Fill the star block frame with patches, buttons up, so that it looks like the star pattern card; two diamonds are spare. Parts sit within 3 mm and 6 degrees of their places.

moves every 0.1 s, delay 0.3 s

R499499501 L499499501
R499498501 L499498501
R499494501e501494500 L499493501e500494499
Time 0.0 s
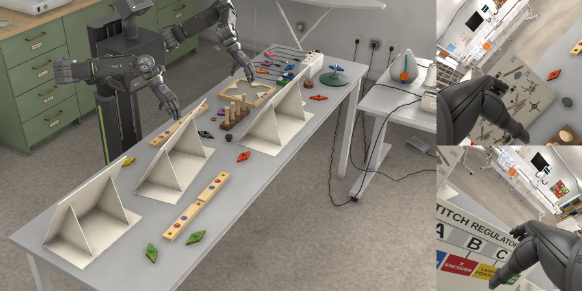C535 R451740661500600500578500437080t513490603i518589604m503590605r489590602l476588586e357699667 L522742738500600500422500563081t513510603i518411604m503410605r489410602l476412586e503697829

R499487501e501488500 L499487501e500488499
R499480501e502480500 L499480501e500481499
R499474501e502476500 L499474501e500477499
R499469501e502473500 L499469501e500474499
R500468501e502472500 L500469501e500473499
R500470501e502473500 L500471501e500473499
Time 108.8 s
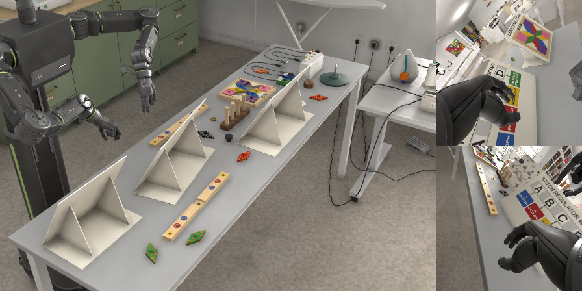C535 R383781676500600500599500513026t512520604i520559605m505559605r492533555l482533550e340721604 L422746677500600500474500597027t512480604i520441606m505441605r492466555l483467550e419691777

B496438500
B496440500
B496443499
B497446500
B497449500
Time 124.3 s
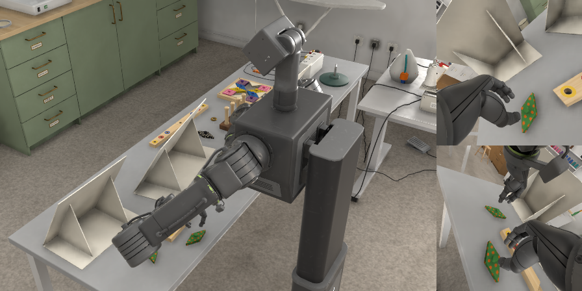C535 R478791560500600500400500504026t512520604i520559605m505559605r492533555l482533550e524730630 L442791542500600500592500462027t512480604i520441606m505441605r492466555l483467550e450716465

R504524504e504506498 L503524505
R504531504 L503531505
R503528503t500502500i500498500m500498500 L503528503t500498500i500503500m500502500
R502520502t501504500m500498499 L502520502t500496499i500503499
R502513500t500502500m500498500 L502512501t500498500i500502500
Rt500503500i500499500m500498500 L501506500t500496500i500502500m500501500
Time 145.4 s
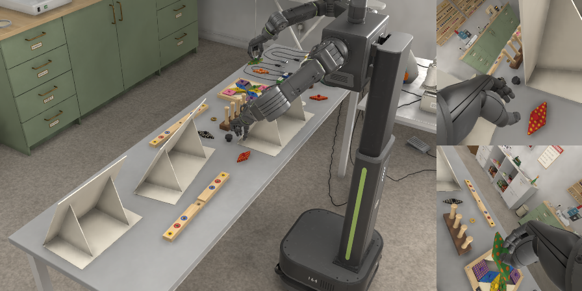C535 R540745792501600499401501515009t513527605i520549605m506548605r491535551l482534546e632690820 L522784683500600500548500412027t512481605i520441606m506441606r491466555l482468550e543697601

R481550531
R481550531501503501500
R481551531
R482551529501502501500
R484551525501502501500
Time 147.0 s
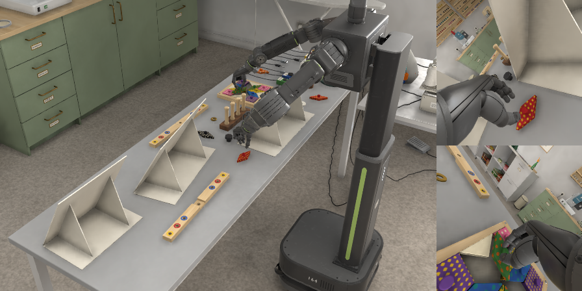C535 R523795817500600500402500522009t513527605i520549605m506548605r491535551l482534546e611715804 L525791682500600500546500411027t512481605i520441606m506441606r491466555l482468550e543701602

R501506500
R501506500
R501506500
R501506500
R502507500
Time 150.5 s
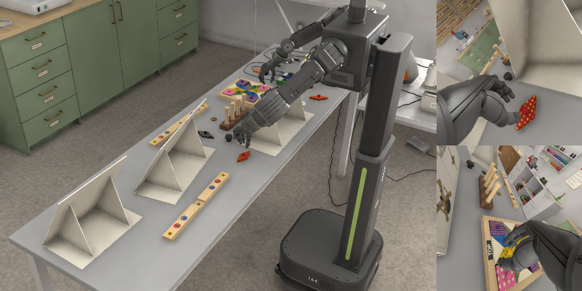C535 R562786814499600501404500472027t513519605i520559605m506559605r491534555l482533549e645705819 L525791682500600500546500411027t512481605i520441606m506441606r491466555l482468550e543701602

R570500494499478499500
R570500494499478499500
R570500494499478499500
R570500494499477500500
R568501495499478500500
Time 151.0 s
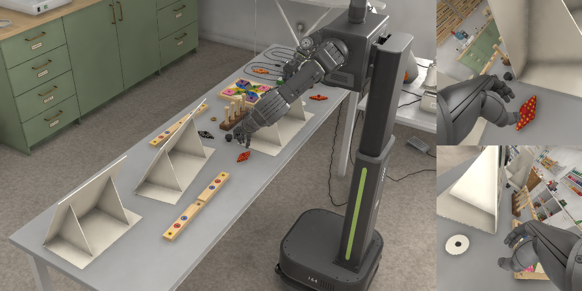C535 R591786812499600501418500443027t513519605i520559605m506559605r491534555l482533550e668702818 L525791682500600500546500411027t512481605i520441606m506441606r491466555l482468550e543701602

R564503495499479499500
R551509496499483499500
R535515497500487499500
R520515498
R509510499
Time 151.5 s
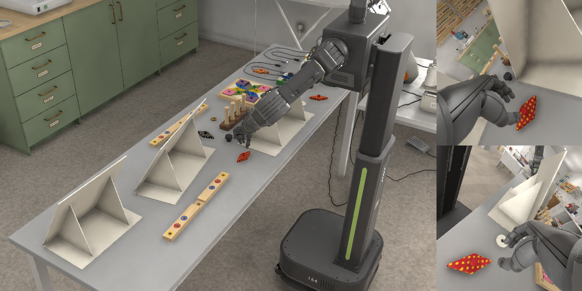C535 R618787810499600501439500421027t513519605i520559605m506559605r491534555l482533550e682694815 L525791682500600500546500411027t512481605i520441606m506441606r491466555l482468550e543701602

R504504500500499500500
hold
hold
hold
hold
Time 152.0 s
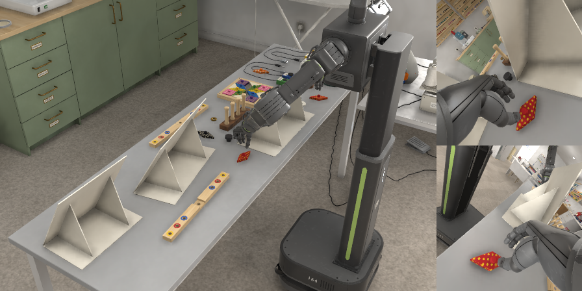C535 R625791809500600500446500416027t513519605i520559605m506559605r491534555l482533550e683694814 L525791682500600500546500411027t512481605i520441606m506441606r491466555l482468550e543701602

hold
R499499499
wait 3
R502512502 L501512500
R502524504 L501524501
R502531504e483518504 L502531501
R502528502t500503500i500498500m500497500 L501528500t500497500i500502500m500502500
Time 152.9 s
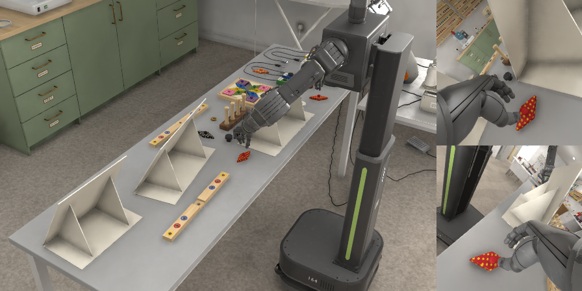C535 R625791809500600500446500416027t513519605i520559605m506559605r491534555l482533550e683694814 L525791682500600500546500411027t512481605i520441606m506441606r491466555l482468550e543702602

R501520501t500505499m500498499l500500499 L501521500t501495499i499503499m500503499l500499500
R502513499t500502500i500498500m500498500l501500500 L501513499t500498500i500502500m500502500
L501506499i500501500
R501503499
hold
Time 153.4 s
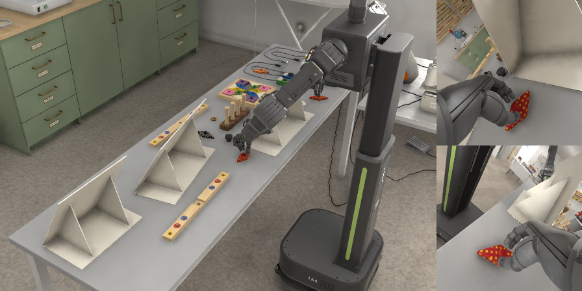C535 R625801811500600500446500416023t513521605i520558605m506558605r491534555l482533550e678700815 L525801682500600500546500411023t513478604i520443605m506442605r491466555l482468550e542708606

Rt500503500i500497500m500497500 Lt500497500i500503500m500503500
Rt500505500i500495500m500495500 Lt500495500i500505500m500506500
Rt500505500i500495500m500495500 Lt500495500i500505500
Rt500505500i500494500m500495500 Lt500495500i500505500m500506500
Rt500505500i500494500m500495500 Lt500495500i500505500m500506500
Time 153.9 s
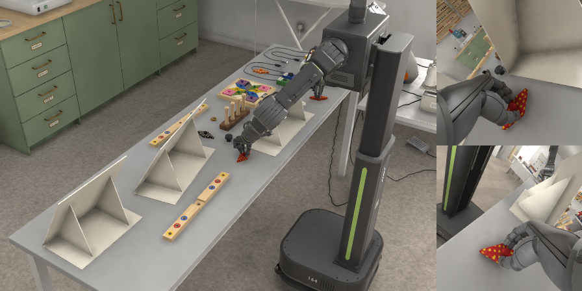C535 R625803811500600500446500416021t513522605i520556605m506556605r491534555l482533550e677701815 L525803682500600500546500411021t513478605i520444605m506444606r491466555l482467550e542709606

Rt500505500i500494500m500494500 Lt500499500i500505500m500501500
Rt500500499i500494500m500500499 Li500506500
Rt500506498i499498499m499497498l500500499 Li500506500
Rt500508497r500500498l500500498 Lt500495499i499501499m499504498
Ri499499499m500496499 Lt500493498i499501498m499505498r500500498l500500499
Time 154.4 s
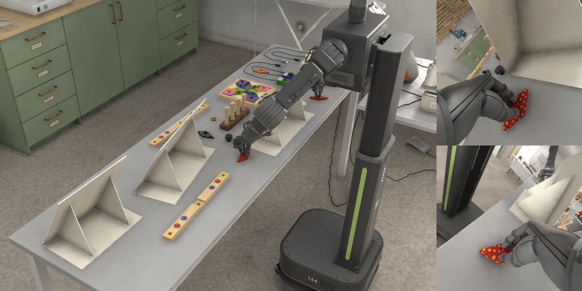C535 R625803811500600500446500416009t513528605i520548606m506550606r491534555l482533550e677701815 L525803682500600500546500411009t513473605i520452606m506450607r491466555l482467550e542709606

Rt501507499r500500497l500500498 Lt500492498i499500499l500500498
Ri500497499 Lr500500498
Li499502500r500500498l500500498
Rr500501499l500501499 Lt500494499
hold
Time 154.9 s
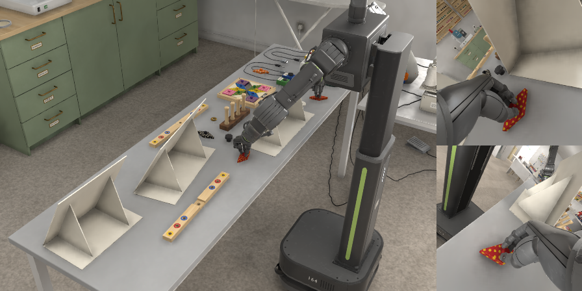C535 R625803811500600500446500416008t513528605i520548606m506550606r491533553l482533548e677701815 L525803682500600500546500411007t513472605i520454605m505450606r491466554l482467549e542709606

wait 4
L500500499
hold
hold
R500487499 L501490499
R499475500500502500500 L500478499
R492465502500509500500 L499463498500501500500
R483463504500516500500 L498452497500503500500t499494498i500502499r500499499
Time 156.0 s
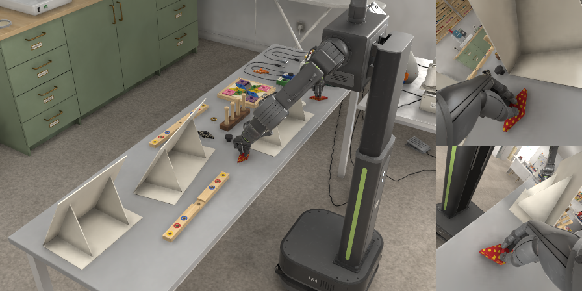C535 R625803811500600500446500416008t513528605i520548606m506550606r492534551l482534547e677701815 L525803682500600500546500411007t513472605i519454606m505450606r491466552l482467547e542709606

R472468507499521500500 L497446497500504500500
R463475510499523500500 L495444497500504499500
R458483512499524500500 L493447496500504499500
R454489513500524501500 L492451496501504499500
R454493513500524501500 L493459496501504500500
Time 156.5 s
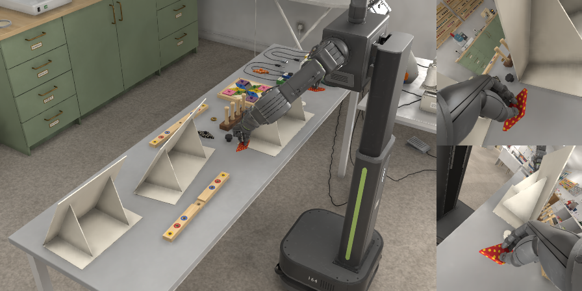C535 R619790812500600500432500427008t513528605i520547606m506550606r492534551l482534547e682694815 L524786681499600500544500410007t512472605i520455605m505450606r491465551l482467547e543699601

R453495513501524501500 L495468496
R453497513501524500500 L497480497500502500500
R452498513501524501500
R452499513500524501500e470507507
R453500512500524501500
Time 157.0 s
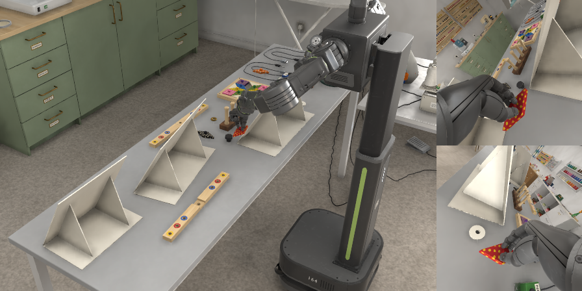C535 R600786818500600500411500454008t513528605i520547606m506550606r492534551l482534547e677697817 L521768680500600500539500408007t512472605i520455605m505450606r491465551l482467547e548689596

R453499513501524500500
R453499513501524500500
R452499514501524501500
R453499514501524501500
R453499513501524501500
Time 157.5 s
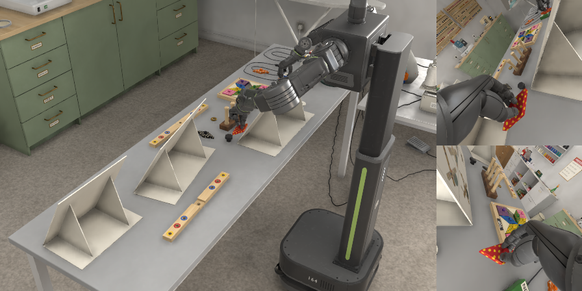C535 R580786824501600499401501487008t513528605i520547606m506550606r492534551l482534547e665700819 L520766680500600500539500408007t512472605i520455605m505450606r491465551l482467547e548688595

R453499513501524500500
R453500514501524500500
R453500514501524500500
R453502514502524500500
R454504513502524500500
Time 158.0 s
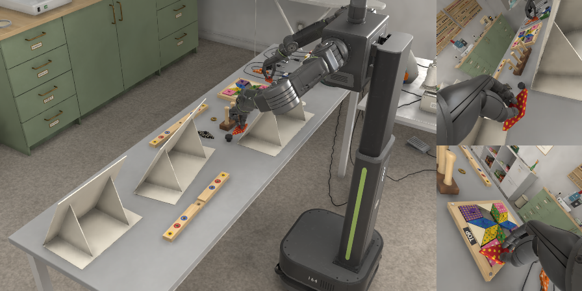C535 R560786829500600499402501521008t513528605i520547606m506550606r492534551l482534547e649705819 L520767680500600500539500408007t512472605i520455605m505450606r491465551l482467547e548688595

R458509512502523500500e450516480
R464515510501521500500e452516477
R476521507501516500500e462517477
R487523503501510500500e473516481
R497518501e485511488
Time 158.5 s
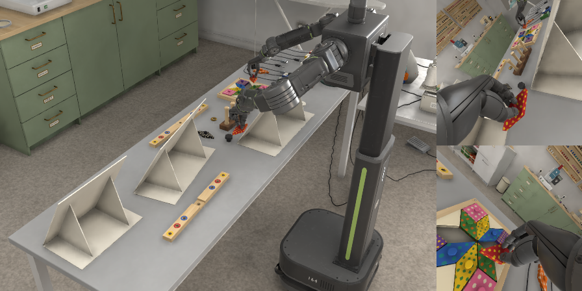C535 R541788835500600499415501553008t513528605i520547606m506550606r492534551l482534547e630712814 L520767680500600500539500408007t512472605i520455605m505450606r491465551l482467547e548688595

hold
hold
hold
R501500500
hold
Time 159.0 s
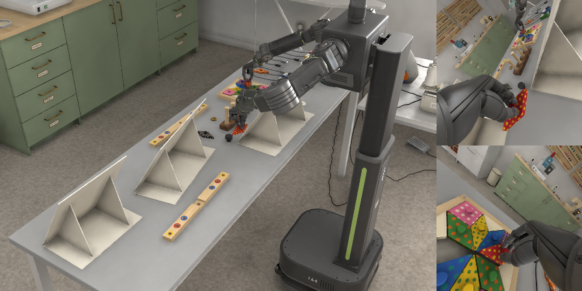C535 R536795837500600499422501562008t513528605i520547606m506550606r492534551l482534547e620717808 L520767680500600500539500408007t512472605i520455605m505450606r491465551l482467547e549688595

hold
R501500500501501501500
R501502500501503501500
R501505500500504501500
R501506500500503500500
R502507499
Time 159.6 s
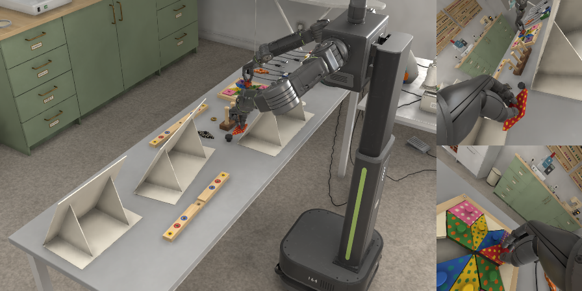C535 R535795837500600500422500563008t513528605i520547606m506550606r492534551l482534547e620717807 L520767680500600500539500408007t512472605i520455605m505450606r491465551l482467547e548688595

R502507499
R502507499
R501507500
R501506500
R501505500
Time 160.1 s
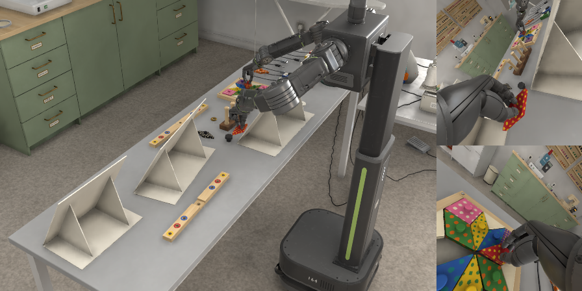C535 R536798837500600500424500565008t513528605i520547606m506550606r492534551l482534547e619719806 L520767680500600500539500408007t512472605i520455605m505450606r491465551l482467547e548688595

hold
hold
hold
Rt500505498i499498499m500498499 L501499500
Rt500501500i500499500m500499500
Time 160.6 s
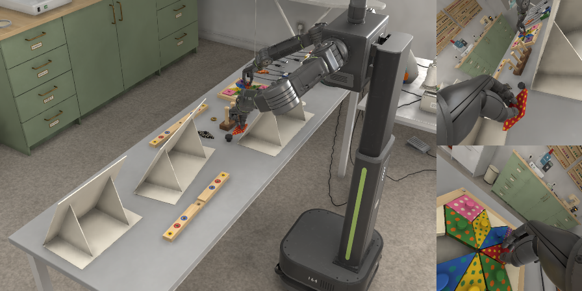C535 R535800837500600500424500565008t513528605i520547606m506550606r492534551l482534547e618720805 L520767680500600500539500408007t512472605i520455605m505450606r491465551l482467547e548688595

Rt500499500i500501500m500501500
Rt500498500i500502500m500502500
Rt500498500i500502500m500502500
Rt500497500i500503500m500503500
Rt500495500i500506500m500505500r500500501l500500501
Ri500505500m500502500r500500502l500499502
Rt500497499l501499502
Rt500500499m500499499r500500502l501499502
R501495500t500501500r500500502 L498499504500498500500
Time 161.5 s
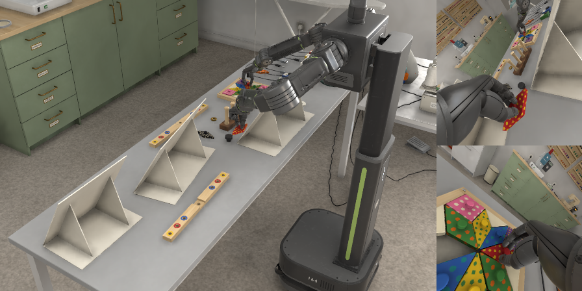C535 R535800837500600500424500565018t513524605i520553606m506555606r492534552l482534547e617720805 L520766680500600500539500408007t512472605i520455605m505450606r491465551l482467547e549688595

R501484500t500501500l500500501 L488499517500492500500
R501468500t500497500i500504500m500504500 L479498528500487500500
R501451500 L477497531500486500500
R502439500e518469523 L482498526500488501500e480512521
R502434500 L490498516
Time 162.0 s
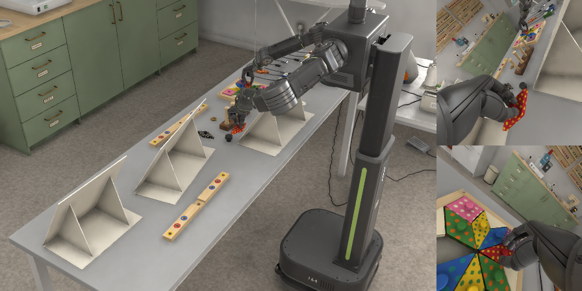C535 R535796837500600501424499565020t513523605i520556606m506555605r492534555l482533550e619718807 L517766684500600500545500411007t512472605i520455605m505450606r491465551l482467547e545691598

R503437499
R502447498
R502460499
R501477499
hold
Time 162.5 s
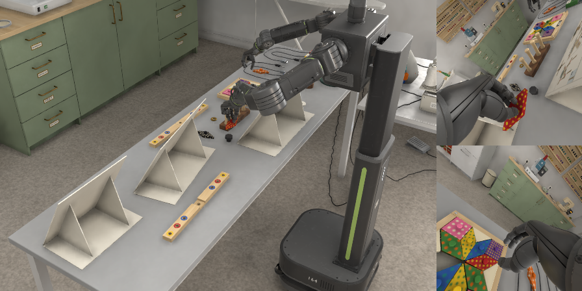C535 R536774837499600501424499565026t513520604i520559606m506559605r492534555l482533550e626708814 L512766691500600500554500416007t512472605i520455605m505450606r491465551l482467547e540694603

hold
R501498500
hold
hold
hold
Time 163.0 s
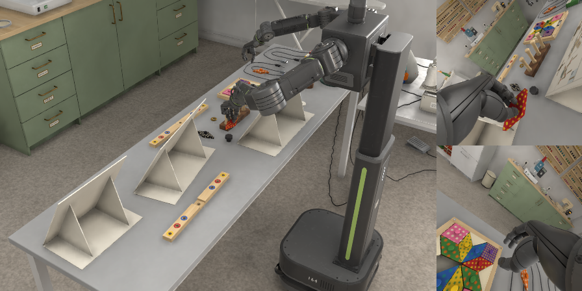C535 R536766837500600500424500565026t513520604i520559606m506559605r492534555l482533550e627704816 L512766691500600500554500416007t512472605i520455605m505450606r491465551l482467547e540694603

B500500499
B499501494
B498503484
B496505474
B495507464
B494508455
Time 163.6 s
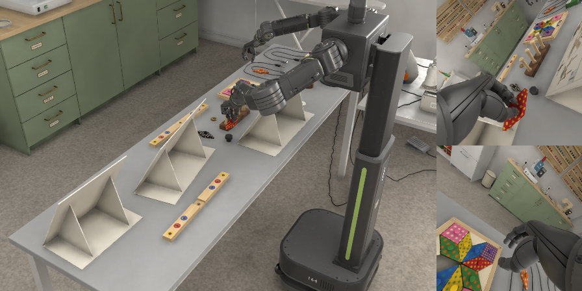C535 R536766837500600500425500566026t513520604i520559606m506559605r492534555l482533550e628704816 L512766691500600500553500415007t512472605i520455605m505450606r491465551l482467547e540694603

B493510446
B492511438
B491512431
L501499499 B491513426
B490515422
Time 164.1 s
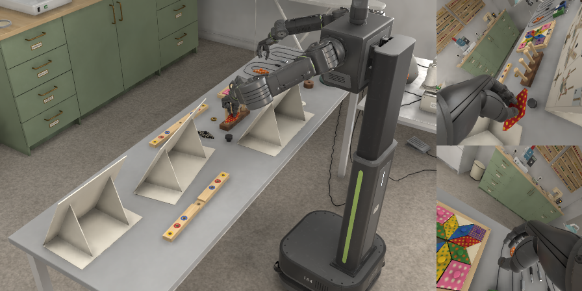C535 R558766845500600500435500576026t513520604i520559606m506559605r492534555l482533550e646704811 L513766704500600500541500409007t512472605i520455605m505450606r491465551l482467547e528694613

B490515419
B490515418
B490515417
B489515418
B490515420
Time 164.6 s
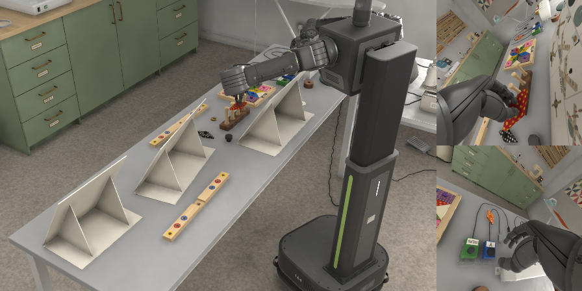C535 R603766852500600500458500591026t513520604i520559606m506559605r492534555l482533550e678704796 L521766729500600500515500401007t512472605i520455605m505450606r491465551l482467547e511694637

B490514424
B491513429
B492512435
B493511442
B493509450
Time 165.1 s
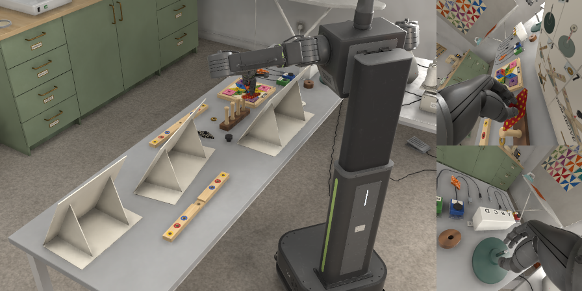C535 R651766846500600500486500599026t513520604i520559606m506559605r492534555l482533550e706704770 L537766752500600500485500401007t512472605i520455605m505450606r491465551l482467547e500694667

B494507459
B496506469
B497504479
B498502489
hold
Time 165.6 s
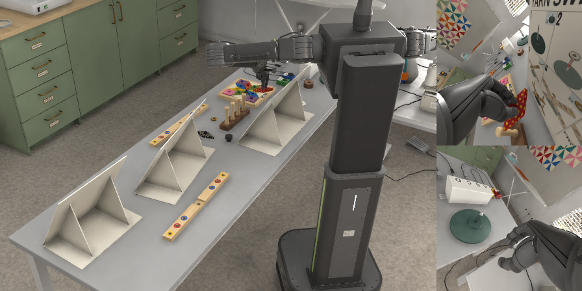C535 R682766834500600500506500600026t513520604i520559606m506559605r492534555l482533550e721704748 L551766764500600500465500406007t512472605i520455605m505450606r491465551l482467547e498694689

hold
L500500500500499500500
L499501505500496500500
L496503512500491500500
L494505521500485500500
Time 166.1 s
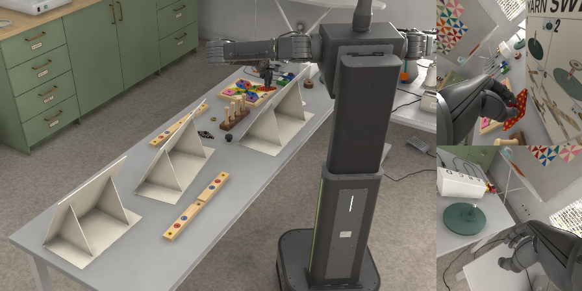C535 R688766830500600500510500599026t513520604i520559606m506559605r492534555l482533550e723704743 L554766766500600500462500408007t512472605i520455605m505450606r491465551l482467547e498694693

L492506529500481500500
L491507533500478500500
L490508535500476500500
L489508535501476500500
L489508535501476500500
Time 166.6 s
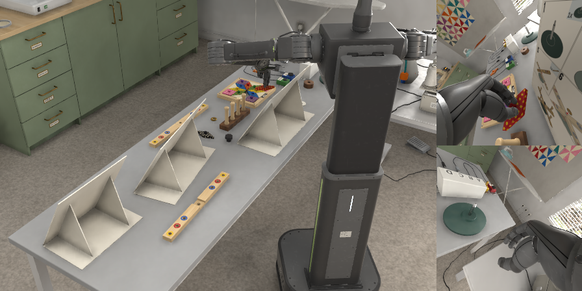C535 R688766830500600500510500599026t513520604i520559606m506559605r492534555l482533550e723704743 L552768774500600500478500402007t512472605i520455605m505450606r491465551l482467547e500697699

L489508534501476501500
L489508534501476501500
L489509534501476501500
L488510534501476501500e520512530
L486512532500476501500e522512530
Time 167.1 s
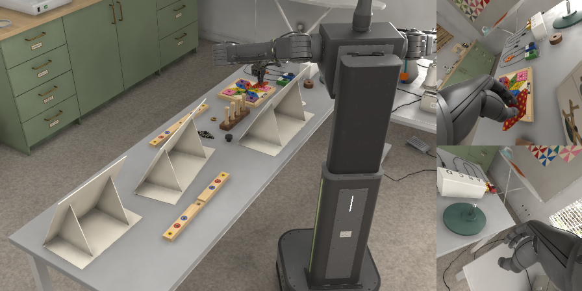C535 R687766830500600500510500599026t513520604i520559606m506559605r492534555l482533550e723704743 L547771788501600499509499400007t512472605i520455605m505450606r491465551l482467547e504703708

L485512531501476501500
L483514529501476500500
L481517526501476500500
L479521520500476500500
L478524515500476501500
